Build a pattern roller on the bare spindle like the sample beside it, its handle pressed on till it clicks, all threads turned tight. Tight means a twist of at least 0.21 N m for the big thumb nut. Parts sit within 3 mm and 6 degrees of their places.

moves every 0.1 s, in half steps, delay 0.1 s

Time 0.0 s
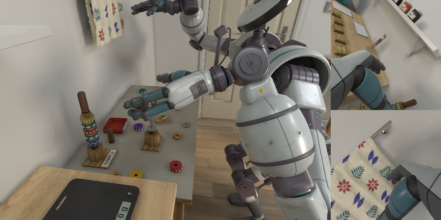C530 R471522532421524443440492580119t521486652i530630654m506630655e560579628 L487559371422529555551480584119t521513652i530370654m506370654e589631315

hold
R500502500 L500502500
Re508496503 Le505504506
Re513488505 L500502500e510504513
R500500500e519482507 Le515502517
Re521480508 Le517504518
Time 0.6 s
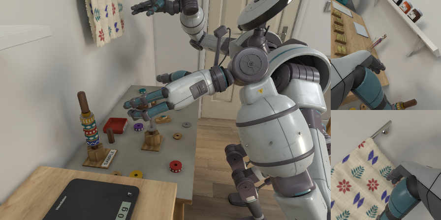C530 R470522532421524443440492580119t521486652i530630654m506630655e563577629 L487559371422529555551480584119t521513652i530370654m506370654e591631317

Re521480508 Le518502520
R500500500e520480506 Le516500519
Re515482504 L499500498e514498516
R500498500 L500498500e509498509
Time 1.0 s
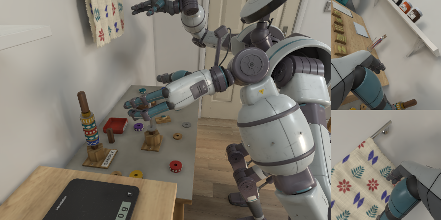C530 R471522532421524443440491580119t521486652i530630654m506630655e566573630 L487559371422529555551480584119t521513652i530370654m506370654e594632320

R500500500 L500498500
hold
hold
hold
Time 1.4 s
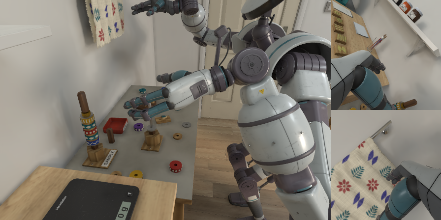C530 R471522532421524443440492580119t521486652i530630654m506630655e567572631 L487559371422529555551480584119t521513652i530370654m506370654e594632321

hold
R499500498
R500504496497498499500
R501508493496496495500
R501512488493494494500e506498504
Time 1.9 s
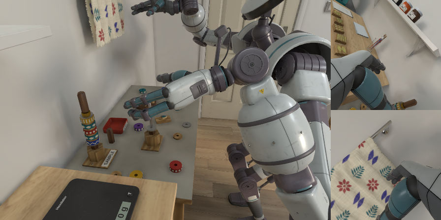C530 R471523531422524442439493579119t521486652i530630654m506630655e567573630 L487559371422529555551480584119t521513652i530370654m506370654e594632321

R502516486489492492500e509494505
R502522481487490491500e512496506
R505526478485486487500e511500504
R506528475482486486500e515498508
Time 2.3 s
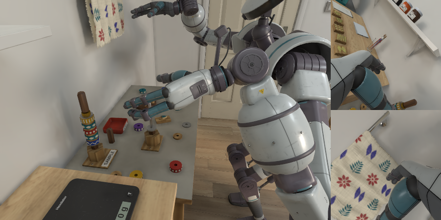C530 R471526528427524436435502576119t521486652i530630654m506630655e569572631 L487559371422529555551480584119t521513652i530370654m506370654e594632321

R509530472479484483500e514498507
R511532468474484482500e517496508
R515534466472482478500e520498510
R520536466468482475500e522496509
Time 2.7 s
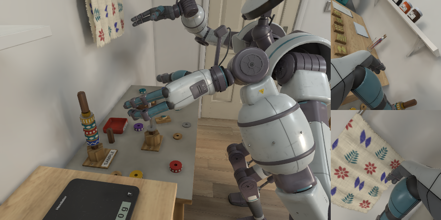C530 R474533521437521425428522566119t521486652i530630654m506630655e572572633 L487559371422529555551480584119t521513652i530370654m506370654e594631321

R523536465464482471500e523496511
R525534464460482468500e526494512
R528530465458484467500e525496510
R530528466454484464500e527496510
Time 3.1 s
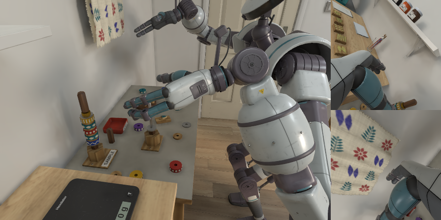C530 R479539513450511414429551548119t521486652i530630654m506630655e576571635 L487559371422529555551480584119t521513652i530370654m506370654e594631321

R533526467450486460500e527496510
R535518470446488457500e529496510
R535512475445490453500e533494513
R534506477441490450500e531494510
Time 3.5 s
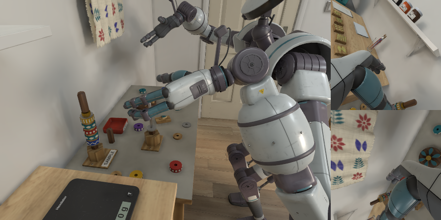C530 R486543506458492410445581519119t521486652i530630654m506630655e582570637 L487559371422529555551480584119t521513652i530370654m506370654e594632321

R530500484439494447500e531494510
R526496490436496444500e533494509
R521490497435500442500e536494512
R515486504433502439500e536492510
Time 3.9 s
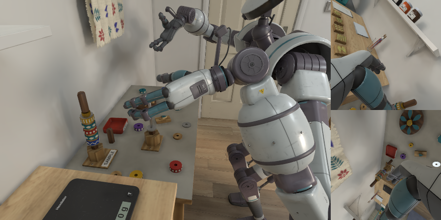C530 R491542504454471416479595478119t521486652i530630654m506630654e589569639 L487559371422529555551480584119t521513652i530370654m506370654e594632321

R508484512433504437500e535492508
R500482518430506436500e535494508
R490484527429510434500e538496511
R484486536429512434500e540492510
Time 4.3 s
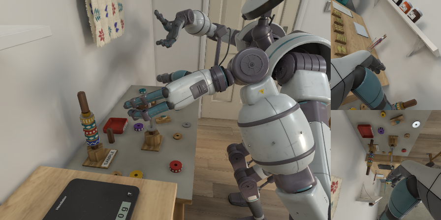C530 R492538507434460436516575436119t521486652i530630654m506630654e596568641 L487559371422529555551480584119t521513652i530370654m506370654e594632321

R478490546428514432500e538490506
R473496550428516432500
R467502557428520432500
R464512564428522432500
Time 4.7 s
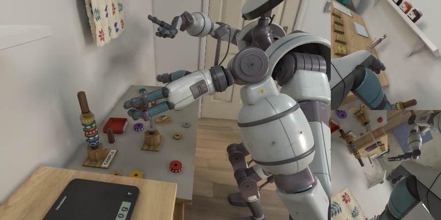C530 R486537517412473462532523408119t521486652i530630654m506630654e604566642 L487559371422529555551480584119t521513652i530370654m506370654e594632321

R464520568428522432500
R464532574429524434500
R465540576430528436500
R469550579433530437500
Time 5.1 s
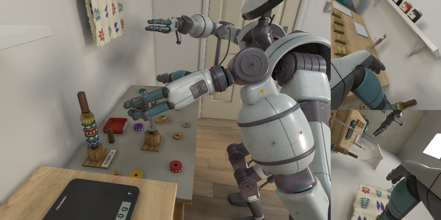C530 R478543533401505484513463408119t521486652i530630654m506630654e611564643 L487559371422529555551480584119t521513652i530370654m506370654e594632321

R475556578433530439500
R482564579436530440500
R489570576438532443500
R495576573440534444500
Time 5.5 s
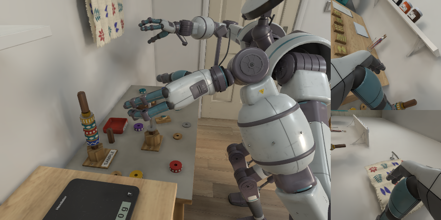C530 R474557549410543492472429435119t521486652i530630654m506630654e618563643 L487559371422529555551480584119t521513652i530370654m506370654e594632321

R501578568444536447500
R508580565447536448500
R515580559450534451500
R522578556454534453500
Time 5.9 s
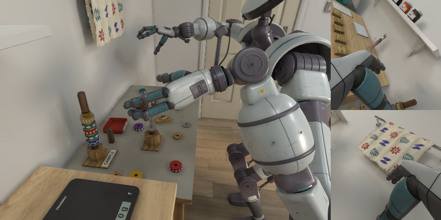C530 R475574562429570489434429476119t521486652i530630654m506630654e624561643 L487559371422529555551480584119t521513652i530370654m506370654e594632321

R528574549457534456500
R531572543461532459500e522496499
R533568537463530460500e522498499
R535560532465530463500e519498498
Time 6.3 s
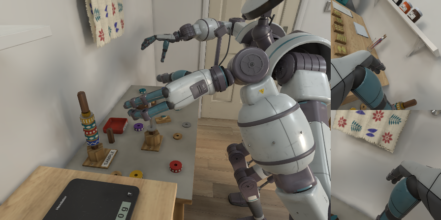C530 R481590571449584480414451512119t521486652i530630654m506630654e629559643 L487559371422529555551480584119t521513652i530370654m506370654e594632321

R537556527470528465500e517496499
R535550523475526470500
R533544518478522473500
R532540516479520474500
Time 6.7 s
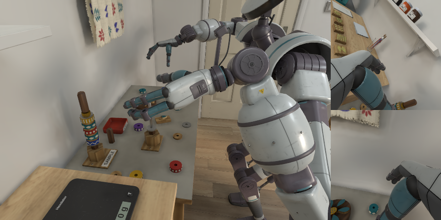C530 R489601576464588470410476537119t521486652i530630654m506630654e633558643 L487559371422529555551480584119t521513652i530370654m506370654e594632321

R528534513483518477500
R525528510487516482500
R520522506489512485500
R517516503492508488500
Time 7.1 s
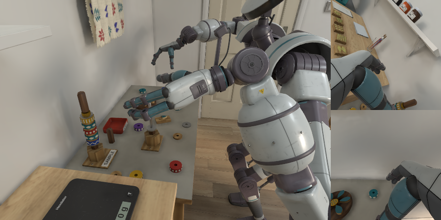C530 R495607579473589463413494549119t521486652i530630654m506630654e635557642 L487559371422529555551480584119t521513652i530370654m506370654e594632321

R511510504494506492500
R505506502
hold
hold
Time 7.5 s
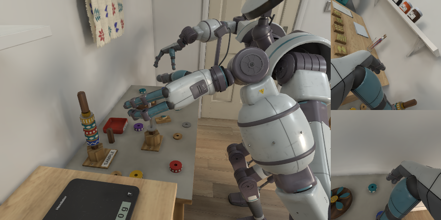C530 R497609579476589460415500552119t521486652i530630654m506630654e636557642 L487559371422529555551480584119t521513652i530370654m506370654e594632321

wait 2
Ri498500500m500488500
Ri495500500m500459491
Ri493500499m501434465
Ri494500499m502442445
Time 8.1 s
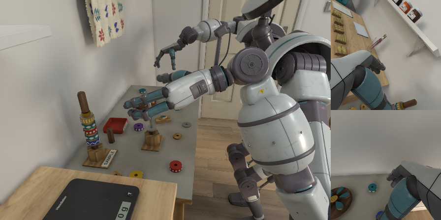C530 R497609579476589460415500552101t521486652i525629653m508587643e636557642 L487559371422529555551480584119t521513652i530370654m506370654e594632321

Rm499470454
hold
Rm502497490
hold
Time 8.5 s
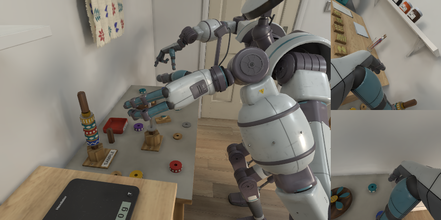C530 R497609579476589460415500552086t521486652i522629653m507556597e636557642 L487559371422529555551480584119t521513652i530370654m506370654e594632321

Rt500501500i500493502m501498496 L499500498
R500504500t500504501i500488502 L499500489
R500508500t500507501i500486501 L498500477
R502514499t500509501i500488500 L497500453
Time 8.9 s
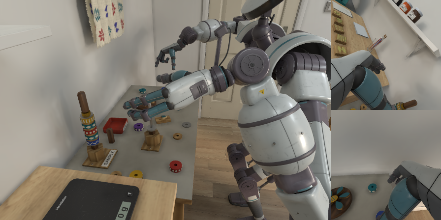C530 R497610579476589460415500552075t522490653i522617655m509554593e636557642 L487559369422529555551480584119t521513652i530370654m506370654e595632321

R502520499t500511500i500490500 L494500427
R501528497t499511500i499490500 L494500408
R499534498t500511500i500489494 L494500399
R499542498t500511500i501490490 L495500401
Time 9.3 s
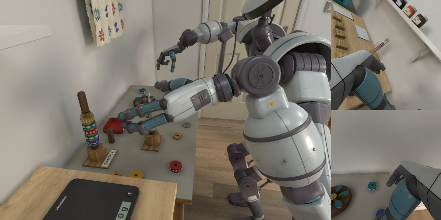C530 R497615579476589460415500552054t521504653i521603653m509554593e635557642 L486559352422529555551480583119t521514652i530370654m506370654e599636323

R500546500t501510498i501495492 L496500407
R500550500t501510491i501498494 L497498428
R500552500500498500500t501508494i500498498 L497500451
R500552500t499509502i501490496m500500498 L498500477
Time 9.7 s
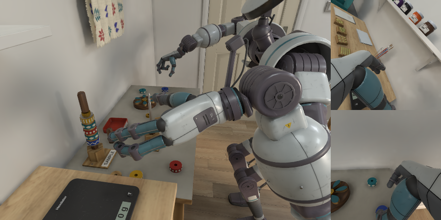C530 R497625578476589460414500552038t523517647i523597643m509554593e633558643 L485559337422529555551480583119t521514652i530370654m506370654e601637324

R500552500t500497502i500501499m499500500
R500550500t500500493m500500501 L500500500
R502550499t500507494i500498500m500500499
R500546500t499499497i500502500m501500500
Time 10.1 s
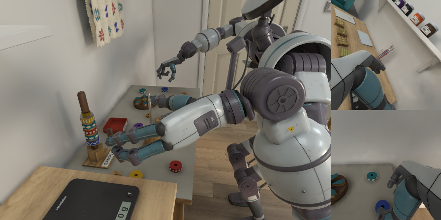C530 R497635578476589460414500551034t523520644i523595642m508554593e631559643 L485559336422529555551480584119t521514652i530370654m506370654e601637324

R500540500t500499497i500502501
R500534500m500500501
R500528500
R500520500
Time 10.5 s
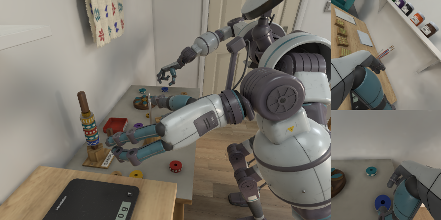C530 R497642578476589460414500551036t523520641i523597643m509554593e629561643 L485559336422529555551480584119t521514652i530370654m506370654e601637324

R500514500
R500508500
hold
hold
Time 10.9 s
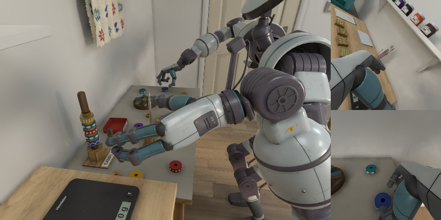C530 R497644578476589460414500551036t523520641i523597643m508554593e628561643 L485559336422529555551480584119t521514652i530370654m506370654e601637324

R499508494
R498516486
R497524484
R497526488
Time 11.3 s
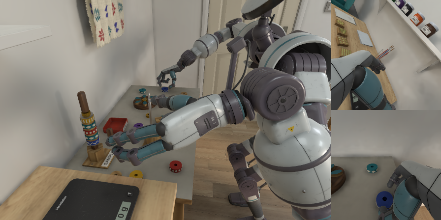C530 R497647576476589460414500551036t523520641i523597643m508554593e626563643 L485559336422529555551480584119t521514652i530370654m506370654e601637324

R497526495
R499522498
R500512500
hold
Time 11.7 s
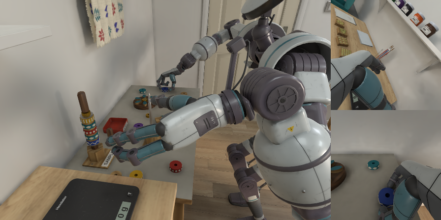C530 R497651576476588460414500551036t523519641i523597643m508554593e624564643 L485559336422529555551480584119t521514652i530370654m506370654e601637324

hold
R499504498t501501497i500498497
R498506496t501505492i501495492
R498506496
R497504499t501504495i501496495
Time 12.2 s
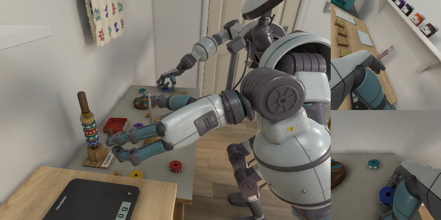C530 R496652575476589460414500551029t523524635i524593636m508554593e623565643 L485559336422529555551480584119t521514652i530370654m506370654e601637324

Rt500500501i500501500
R500500500t500501502i500497500m500500499
R500488500t500505502i501494500m500500496
R500472496t501509500i502491498
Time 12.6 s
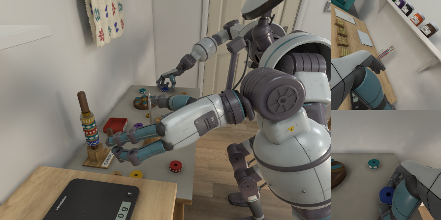C530 R496652575476589460414500551028t524524636i524591636m508554591e623565643 L485559336422529555551480584119t521514652i530370654m506370654e601637324

R498456477500498500500i501493498m500500496
R496450453t501510494i501491496m500500496
R491450425500494500500m500500496
R488452408502494499500t501509495m500500496
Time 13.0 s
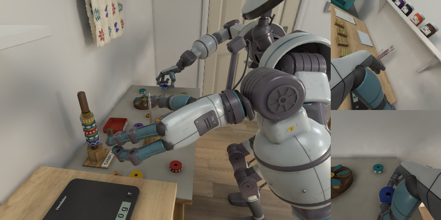C530 R496642567477589460413500550026t524526634i525590635m509554586e621565643 L485559336422529555551480584119t521514652i530370654m506370654e601637324

R487454398500492500500m500500496
R488454395500494500500e420526496
R490454394500494500500m500500496e414526492
R487448389500494500500
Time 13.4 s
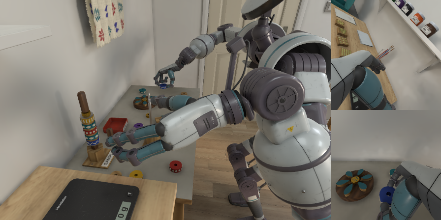C530 R493633548478589459411500546026t524526633i525590635m509555581e607571642 L485559336422529555551480584119t521514652i530370654m506370654e601637324

R487448384499492498500
R486454396499492498500t500508498m500501499
R489452397500492500500
R491454396500492500500e386518461
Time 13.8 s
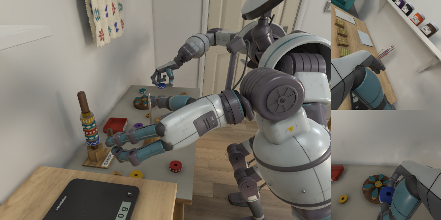C530 R491623525481589458409500542027t524526633i525590635m509555579e585577637 L485559336422529555551480584119t521514652i530370654m506370654e601637324

R489452397500494500500e384510455
R488452395500494500500e380504446
R488452395500494500500e381502439
R488454395500492500500e383500431
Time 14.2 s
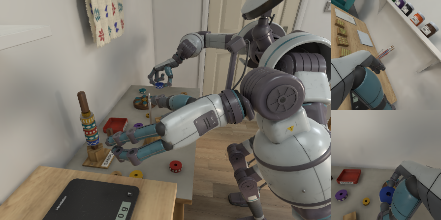C530 R489614505483589457407500538027t524526633i525590635m509555579e562578627 L485559336422530555551480584119t521514652i530370654m506370654e601637324

R487452398500492500500e388494427
R489454397500492500500e393488422
R489452397500494500500e396486416
R488452395500494500500e402482409
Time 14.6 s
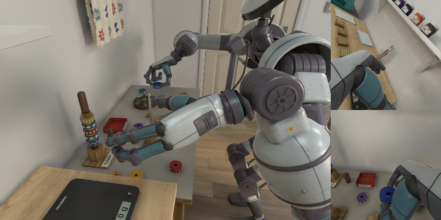C530 R487604484485589457406500533027t524526633i525590635m509555579e540576611 L485559336422529555551480584119t521514652i530370654m506370654e601637323

R489454397500494500500e410480408
R489452397498494501500e418474406
R489452397498494501500e424474405
R488452395500492500500e430470398
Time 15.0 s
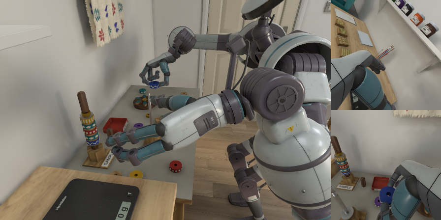C530 R485595463487589456404501529027t524526633i525590635m509555579e523571593 L485559336422530555551480584119t521514652i530370654m506370654e601637324

R488452395501492502500e437468399
R491456396500494500500e443470399
R491468400498496501500e452476403
R490480408498496501500e461484412
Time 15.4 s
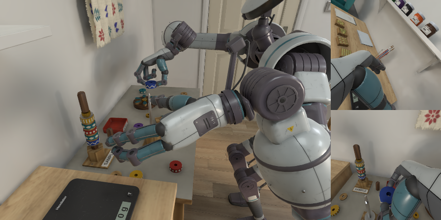C530 R483586442489589456403501525027t524526633i525590635m509555579e511565572 L485559336422529555551480584119t521514652i530370654m506370654e601637324

R491494429e474490435
R496504453e484500457
R499506478
hold
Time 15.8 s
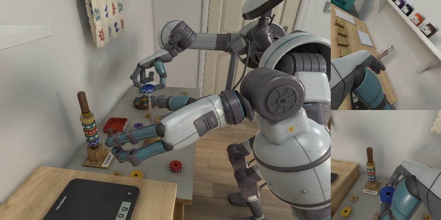C530 R482586431489589455403500524027t524526633i525590635m509555579e507564562 L485559336422529555551480584119t521514652i530370654m506370654e601637324

hold
hold
hold
R502508499501500502500
R504518498502500504500
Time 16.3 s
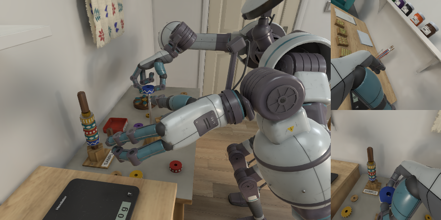C530 R482586431489589455403500524027t524526633i525590635m509555579e507565562 L485559336422529555551480584119t521514652i530370654m506370654e601637324

R504530498
R502538499
R500544500
R500544500e503524505
